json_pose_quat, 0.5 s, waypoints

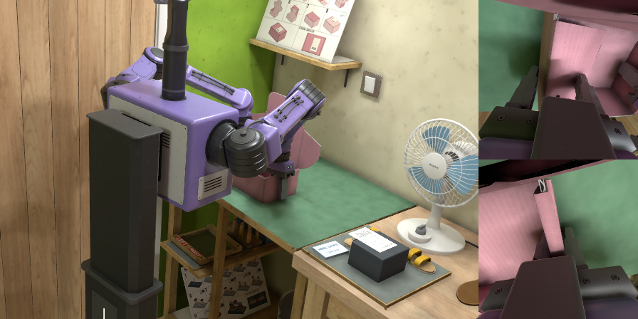R 521 -49 21, -1 -16 -99, -14 -98 16, 22. L 550 145 80, -2 -21 -98, -15 -97 21, 59. Base. Camera -941 -1041 864, 72 58 -38, 66 -75 10
{"right": {"position": [0.521, -0.049, 0.021], "rotation": [0.079, 0.994, -0.072, 0.002], "gripper": 0.022}, "left": {"position": [0.550, 0.145, 0.080], "rotation": [0.104, 0.992, -0.074, -0.004], "gripper": 0.059}, "base": [0.000, 0.000, 0.000]}

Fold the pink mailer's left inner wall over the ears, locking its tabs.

{"right": {"position": [0.522, -0.051, 0.002], "rotation": [0.087, 0.994, -0.069, -0.005], "gripper": 0.019}, "left": {"position": [0.555, 0.150, 0.035], "rotation": [0.015, 0.997, -0.073, 0.000], "gripper": 0.047}}
